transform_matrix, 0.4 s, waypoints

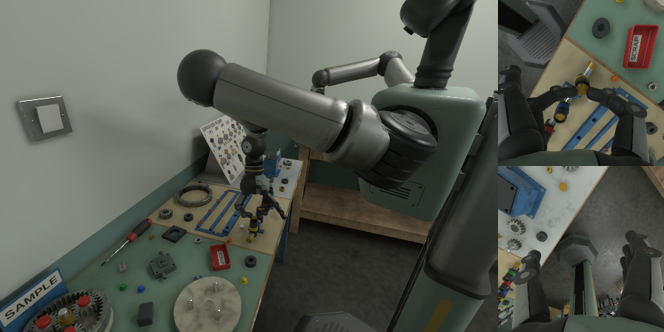R 471 -365 175, 0 -1 -100, -48 -88 1, 126, tips 0 -75 145, 23 74 147, 0 74 147, -23 74 147. L 389 180 85, -19 16 -97, 64 77 0, 12, tips 0 17 129, 23 -91 138, 0 -12 131, -23 -96 135. Base. Camera 26 685 553, 56 -72 -42, -78 -63 3
right matrix: 0.877 -0.481 0.000 0.471 -0.481 -0.877 -0.009 -0.365 0.004 0.008 -1.000 0.175; gripper: 0.126; thumb: 0.000 -0.075 0.145; index: 0.023 0.074 0.147; middle: 0.000 0.074 0.147; ring: -0.023 0.074 0.147
left matrix: -0.746 0.639 -0.187 0.389 0.619 0.769 0.158 0.180 0.244 0.002 -0.970 0.085; gripper: 0.012; thumb: 0.000 0.017 0.129; index: 0.023 -0.091 0.138; middle: 0.000 -0.012 0.131; ring: -0.023 -0.096 0.135
base: 0.000 0.000 0.000

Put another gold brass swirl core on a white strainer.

right matrix: 0.877 -0.481 -0.001 0.471 -0.481 -0.877 -0.008 -0.365 0.003 0.008 -1.000 0.175
left matrix: -0.745 0.638 -0.193 0.388 0.619 0.770 0.157 0.182 0.249 -0.003 -0.969 0.077; gripper: 0.000; thumb: 0.000 0.015 0.128; index: 0.023 -0.092 0.138; middle: 0.000 -0.009 0.129; ring: -0.023 -0.095 0.136
